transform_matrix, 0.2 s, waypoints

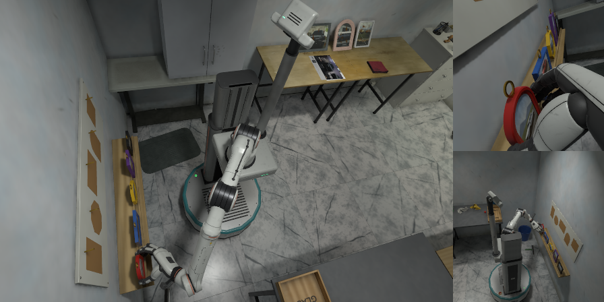R 445 -602 85, -2 -80 -60, -100 4 -1, 104, tips 21 5 177, 30 130 178, 6 131 178, -17 124 173, -39 124 156. Base. Camera 642 -406 1419, -46 25 -85, 29 95 12
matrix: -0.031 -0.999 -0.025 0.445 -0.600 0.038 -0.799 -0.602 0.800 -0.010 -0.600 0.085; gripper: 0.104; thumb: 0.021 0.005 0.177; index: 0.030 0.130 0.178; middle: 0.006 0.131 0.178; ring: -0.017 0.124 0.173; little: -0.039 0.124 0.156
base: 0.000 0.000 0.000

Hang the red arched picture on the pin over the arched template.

matrix: -0.031 -0.999 -0.024 0.445 -0.599 0.038 -0.800 -0.602 0.800 -0.010 -0.600 0.086; gripper: 0.089; thumb: 0.023 0.041 0.175; index: 0.029 0.107 0.178; middle: 0.006 0.119 0.177; ring: -0.018 0.124 0.173; little: -0.040 0.127 0.155
